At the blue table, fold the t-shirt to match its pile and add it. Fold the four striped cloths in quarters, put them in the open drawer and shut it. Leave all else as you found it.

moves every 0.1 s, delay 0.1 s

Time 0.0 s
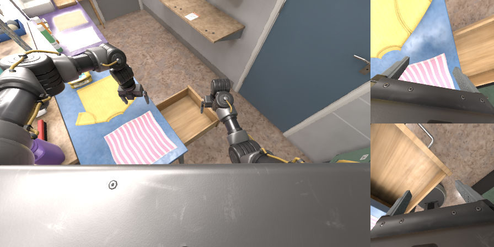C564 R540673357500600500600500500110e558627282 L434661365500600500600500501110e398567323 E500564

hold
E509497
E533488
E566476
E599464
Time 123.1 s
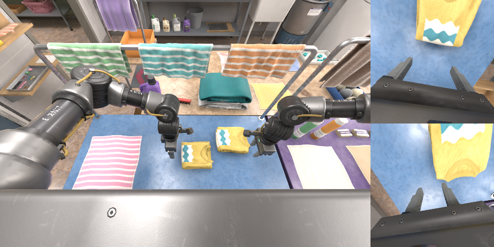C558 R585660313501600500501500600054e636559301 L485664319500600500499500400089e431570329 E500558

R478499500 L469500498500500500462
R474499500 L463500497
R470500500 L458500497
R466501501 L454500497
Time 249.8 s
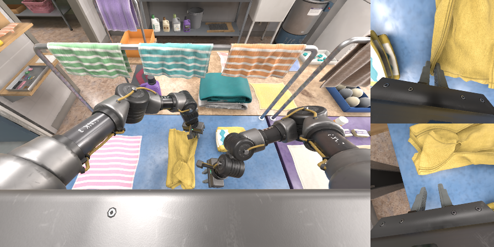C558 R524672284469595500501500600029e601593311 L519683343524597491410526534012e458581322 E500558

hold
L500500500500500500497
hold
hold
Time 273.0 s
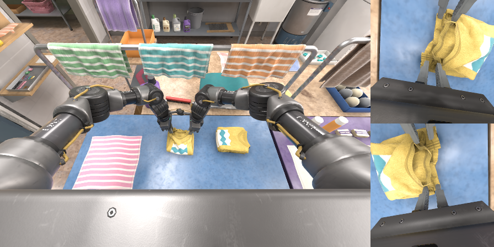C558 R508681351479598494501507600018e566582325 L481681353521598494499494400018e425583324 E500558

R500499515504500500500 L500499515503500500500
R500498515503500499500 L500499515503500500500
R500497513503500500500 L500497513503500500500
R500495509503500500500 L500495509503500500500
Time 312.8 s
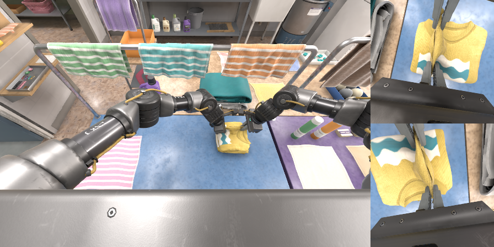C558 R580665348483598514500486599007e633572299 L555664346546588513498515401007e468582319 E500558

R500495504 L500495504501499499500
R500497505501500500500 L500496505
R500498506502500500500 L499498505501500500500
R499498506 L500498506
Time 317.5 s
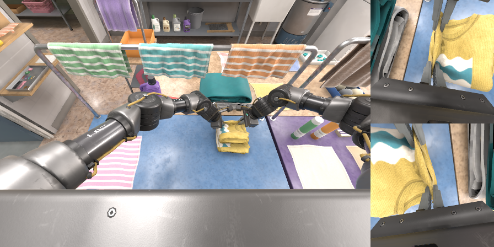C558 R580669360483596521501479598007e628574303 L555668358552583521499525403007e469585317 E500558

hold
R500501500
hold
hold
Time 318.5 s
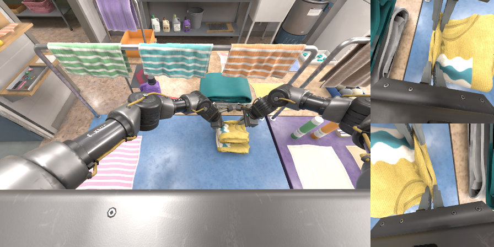C558 R580669360483596521501479598007e628574303 L555668358552583521499525403007e469585317 E500558

R500496496 L500497496
R500497497500499500515 L500497497500500500515
R500498500 L500498500
R500498503500500500500 L500499503
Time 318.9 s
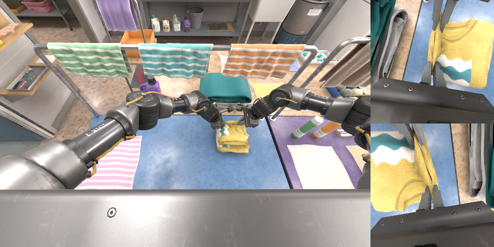C558 R580668358483596521501479598007e629574303 L555667357552583521499525403007e467584318 E500558

R500498505 L500499505
R499499506500500500518 L500498506500500500518
R499499506 L500498506
R500499506 L500499505
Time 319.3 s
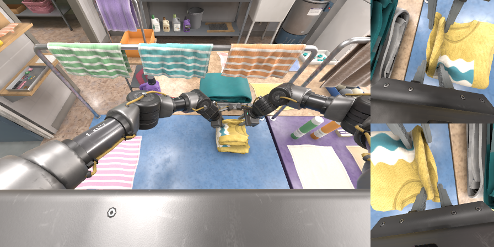C558 R580667360483596520501479598036e628573303 L555666359552583521499525403036e468584318 E500558

R500498505 L500499505
R500498505 L500498505
R500496503 L499494503499500501500
R500493501 L498489501498500502500
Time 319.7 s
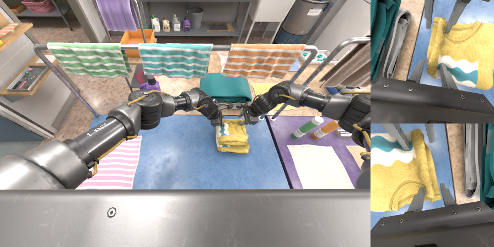C558 R580667362483596520501479598040e627573305 L555666361552583521499525403040e470583318 E500558

R500490501501500501500 L497484500498500502500
R501488501 L495483500498500502500
R501488502 L493485499498500502500
R501488503501500500500 L492486499498500502500
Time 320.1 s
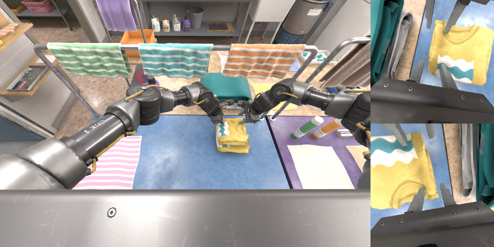C558 R581663363482596521501479598040e628571304 L554661361550585518499522402040e469579320 E500558

R501490504501500501500 L489487497498499502500
R502491504 L486488495497499502500e486487510
R501492506 L484490492497500502500e483490509
R501492509 L482492490498500503500
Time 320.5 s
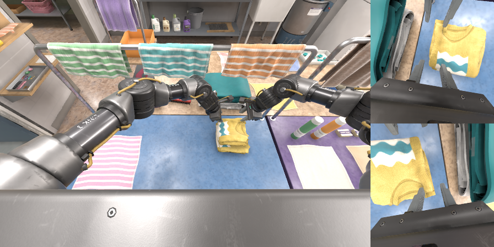C558 R581659364481596522501478597040e629569304 L550655360547587516499519402040e464575323 E500558

R500494511501499501500 L482493489498500502500
R500495511 L483495489498500502500
R501497510501500501500 L484498490497499502500
R501497509 L487499491497500502500
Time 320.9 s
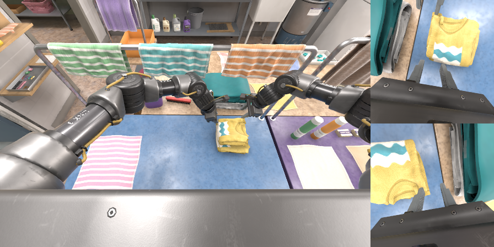C558 R582657368480595523500477597040e628568305 L543652356544589514499516401040e456573326 E500558

L492499494
R500499502 L497500497500500501500
hold
hold
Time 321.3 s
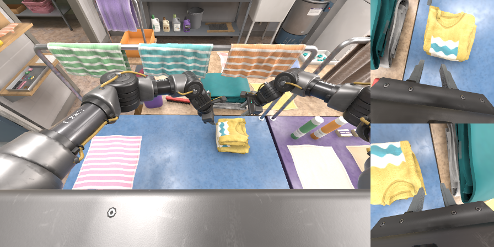C558 R582656370480595523501476597040e627568306 L539652353543590512499514401040e453573327 E500558

hold
R497500501501492497530 L498499500499500500500
R495500502502485495500 L497499499498500501500
R493500504502482494500 L495500498
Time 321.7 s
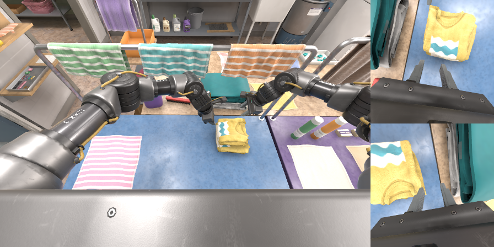C558 R582656371480595523497476597040e627568307 L539652353542590512499514401040e453573327 E500558

R493502503502481493500 L494500497499500500500
R492502503502481493500 L493500497498500500500
R491502503502481493500 L493500497
R491502504502482493500 L493500496499500501500
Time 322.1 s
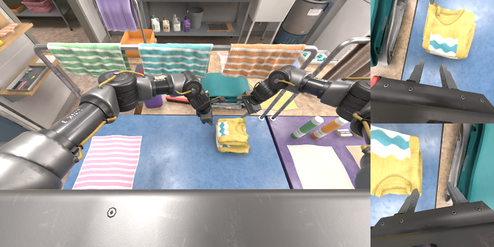C558 R579657372483596521469475592070e623566311 L537652352542590510499511401040e451573327 E500558

R491504503502482493500e486494512 L492500496499500501500
R490504503502482494500 L492499496498500501500
R490505502502481494500 L491499496
R490506502502481493500 L490499495498500500500
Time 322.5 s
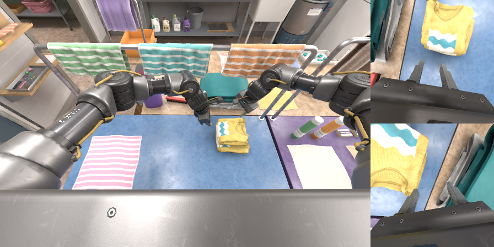C558 R575658374487597520444476579070e617564315 L534652351541591508499509400040e449572328 E500558

R491508501502482493500 L490500495498500501500
R490510500502482493500 L490500495
R490512500502482494500 L490500495499500501500
R492512500502481494500 L490500495
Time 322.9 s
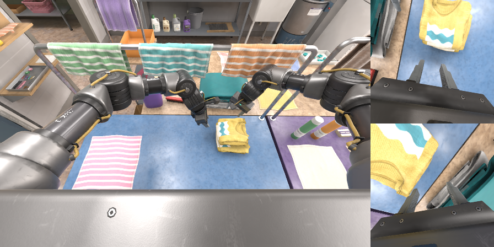C558 R571661374491598519423481561070e612564319 L530652349540592506498507400040e445572328 E500558

R493512501502481493500 L490500495498500500500
R496512500502482493500 L490500495498500500500
R496512500502482493500 L490500495498500501500
R498511500502482493500 L491500495498500501500
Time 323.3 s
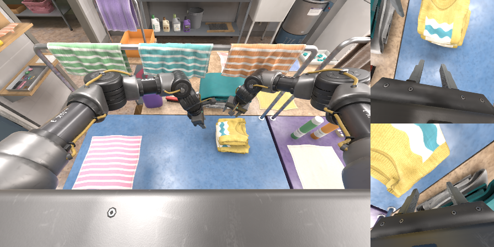C558 R568666374495598520408488537070e606566321 L525652347539592504499505400040e441573328 E500558

R499510499502481494500 L493500496e494497501
R500510499502481494500 L492500497499500501500
R499510499502483494500 L492500497499500501500
R499509499501489496500 L493500496498500501500
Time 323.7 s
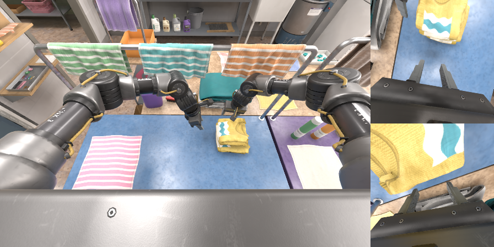C558 R568671374499598522401496511070e603567322 L522652345538592502499503400040e438572328 E500558

R499507499500495498500 L494500497
R500506499 L495499498498500500500
R500505499 L497500498
R500503498 L498500498
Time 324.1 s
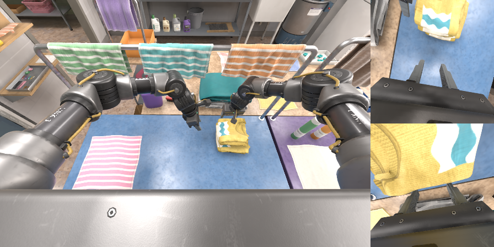C558 R567674374500597523400500501070e601569323 L520652344538593500499501400040e437572329 E500558

R499501496499500500500
R500500494498500500500
R500500494497500500500
R500500493
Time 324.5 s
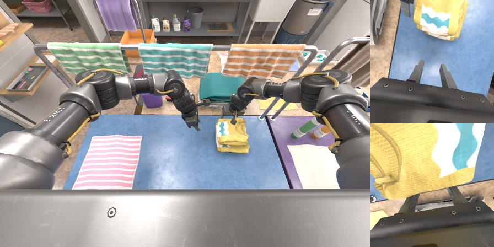C558 R567675372500598521400500501070e601569323 L519652344538593500499500400040e436572329 E500558

R500500492498500500500
R500500492498500500500
R500500492497500500500
R500500491
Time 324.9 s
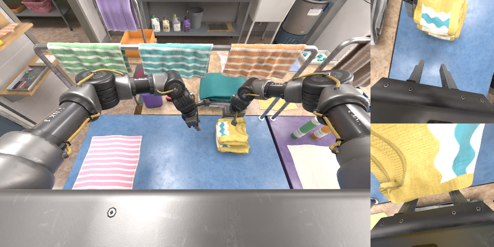C558 R567675369500598518400500501070e601569322 L519652344538593500499500400040e436572328 E500558

R500500491498500500500
R500500491497500500500
R499500490
R499500491498500500500
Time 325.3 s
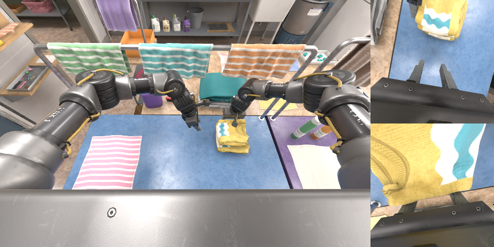C558 R567675366500599515400500501070e602569322 L519652344538593500499500400040e436572329 E500558

R500500491498500500500
R500500492497500500500
R500500492
R500500493498500500500e500496501
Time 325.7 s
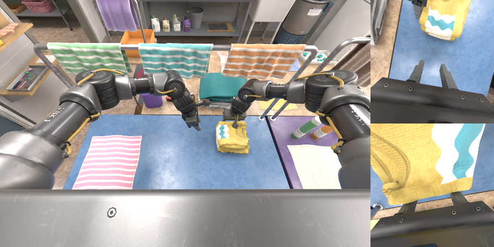C558 R567675362500599512400500500070e603568322 L519652344538593500499500400040e436572329 E500558

R500500493498500500500
R499499494497500500500
R500500494
R500500497
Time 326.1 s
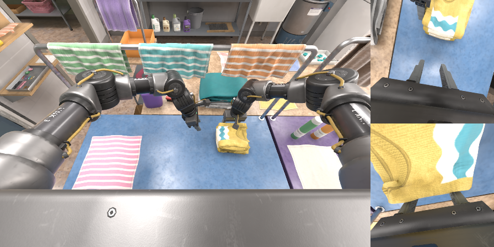C558 R567675360500600508400500500070e603567322 L519652344538593500499500400040e436572329 E500558

R500500498
hold
hold
hold
R500499504
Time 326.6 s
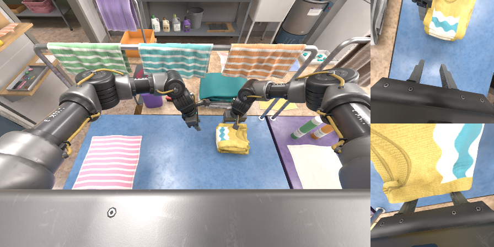C558 R567675359500600508400500500070e603567322 L519652344538593500499500400040e436572329 E500558

R500498509
R500496513
R500495513
R501492510500501500500
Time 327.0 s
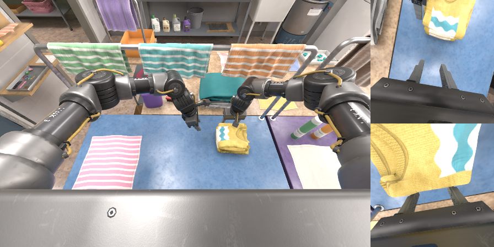C558 R567674363500600508400500500070e602567323 L519652344538593500499500400040e436572329 E500558

R501489506
R501484504
R501479503
R501477502
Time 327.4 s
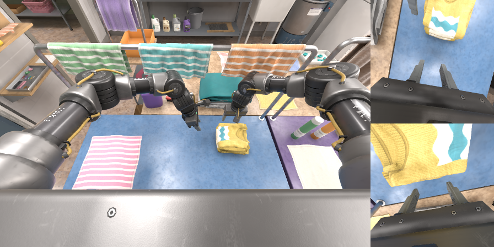C558 R567669365500600508400500501070e601564324 L519652344538593500499500400040e436572328 E500558

R501478501
R501481498
R502484495
R504487490
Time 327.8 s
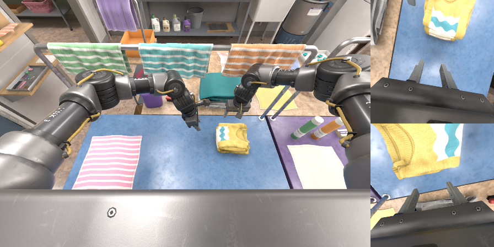C558 R568660365500600508400500501070e604559324 L519652344538593500499500400040e436572328 E500558

R504488486
R504490485
R503492485
R503494486500500500500
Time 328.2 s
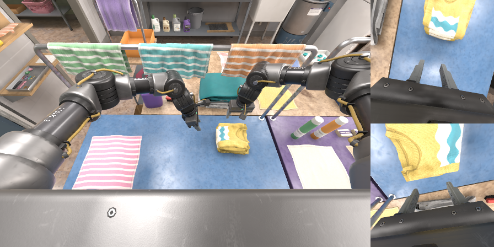C558 R570656360500600508400500501070e609555322 L519652344538593500499500400040e436572329 E500558

R502496488
R501498493
R501499497
hold
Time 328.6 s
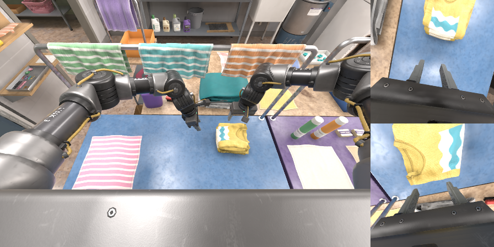C558 R570654356500600508400500501070e613554320 L519652344538593500499500400040e436572329 E500558

hold
hold
R502497495501494499496 L501495499501500500495
R504493489503488497500 L503489498503500500500
R506490485503485496500 L505484497504500500500
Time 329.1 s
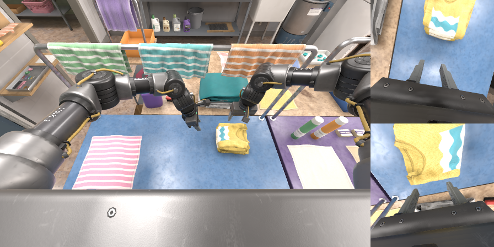C558 R571654355500600508400501499070e614554319 L519651344538593500499500400040e436572328 E500558

R507489483503485496500e510487495 L505483496504500500495
R508487481502485496496 L505482495504500499500
R509485481502485496500 L505480496504500499495
R509484482503485496496 L506477497503500499500
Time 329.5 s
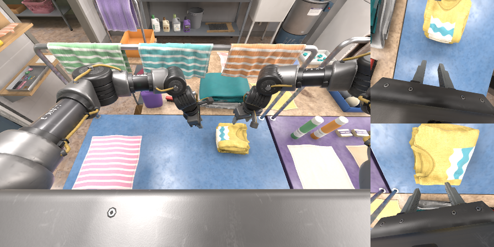C558 R573649349504599513403507477062e618549317 L521644342538592505499506400030e435569330 E500558

R510482483503485496500 L507476497503500500495
R511479487503485496496 L508474497504500500500
R512477490502485496500 L508472497504500499500e504479504
R512474494502485495496 L508471497504500499500e504477504
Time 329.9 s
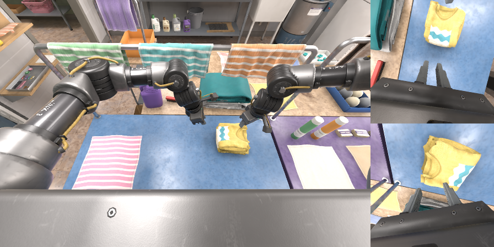C558 R578642342506598519410513458054e624543313 L524635341539592510499511401020e437563331 E500558

R512472497502485495500 L508470497504501499500e507478503
R513469498503485496496 L508469498503501500500e509481502
R514466498503485496500 L508467499503500500500e507480502
R515464498502485496496 L509466499504500499500e509477501
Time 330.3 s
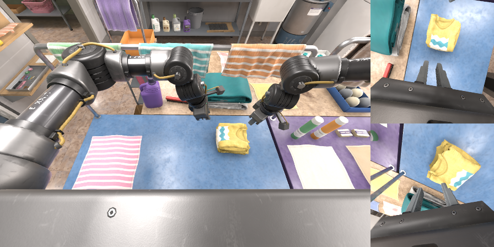C558 R583631340507597524423521440046e629535308 L527622340540591515498517401020e439554332 E500558

R515462498502485496500 L510464500504500499500e508474501
R514461498503485496496 L508463501504500500500e510469500
R513460499503485496500 L508462502504500500500e508460499
R513460500502485495496e513477476 L508461504504500499500e507459497
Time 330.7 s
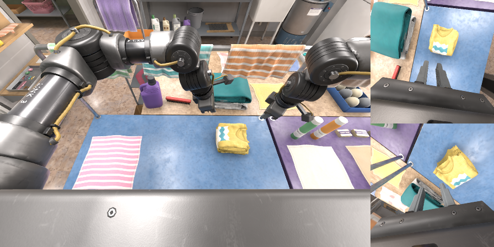C558 R589616339507595529439527426038e636527299 L531608340541589520499522402020e443544332 E500558

R513459502502485495500e511472475 L508460505504500499500
R512460503503485496496e509477475 L508461506503500499500
R511459506503485496500e510482476 L508461508503500499500
R511460508502485496496e508484478 L508463509504500500500e506465492
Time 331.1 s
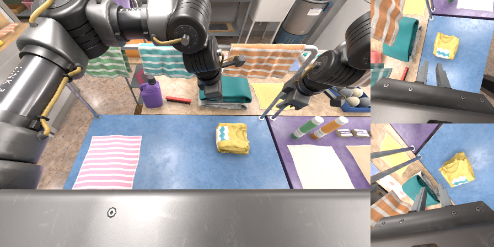C558 R594598340506594535458534416030e641517289 L534592342542588524499527404020e445529331 E500558

R511460511502485496500e504481479 L508464510504501500500e506463491
R511462512503485496496e503483481 L508466510504501499500e505470491
R510464512503485495500 L507468510504500499500
R509466513503485495500 L507471511504500499500
